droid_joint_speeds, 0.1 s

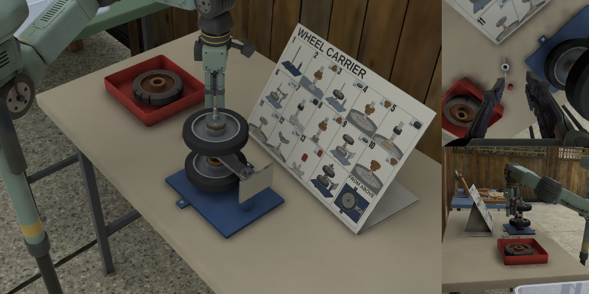R joints -2 109 77 101 68 98 -39, 520 -376 148, -1 0 -100, -90 -44 0, 38. Torso joints 566. Base. Camera -391 -926 915, 65 38 -66, 51 -86 0

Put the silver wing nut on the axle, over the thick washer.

[-0.17, -0.26, 0.29, 0.25, 0.32, -0.32, -0.07, 0.68, 0.000, 0.000, 0.000, 0.00]
